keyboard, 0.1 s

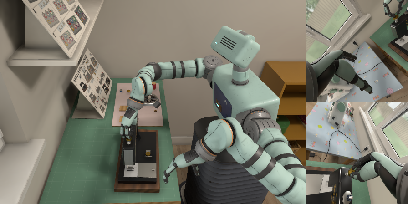R -74 691 716, 0 100 1, -59 1 -81, 6, tips 13 30 104, 20 49 106, 5 49 106. L 108 623 473, 0 100 0, 98 0 18, 81, tips 13 10 103, 18 -89 104, 3 -90 105. Base. Camera 966, 2 59 81, 100 -3 0

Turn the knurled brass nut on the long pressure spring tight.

R> q12 x1
